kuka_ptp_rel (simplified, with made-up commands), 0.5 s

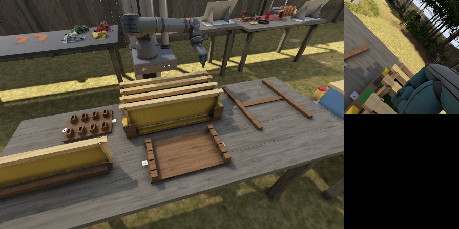R joints 24 70 93 123 63 -88 -76, 418 263 210, 17 5 -98, 99 0 17, 0, tips 18 37 67, 15 39 104, 5 36 63. Torso joints 576. Base. Camera 1156 -82 613, -71 16 -69, 24 97 -3

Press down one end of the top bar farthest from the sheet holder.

PTP_REL {A1 0.14, A2 -0.03, A3 0.13, A4 0.21, A5 0.03, A6 -0.06, A7 0.07}
SET_base({forward -7.9, left -11.8, turn_left 0.01})
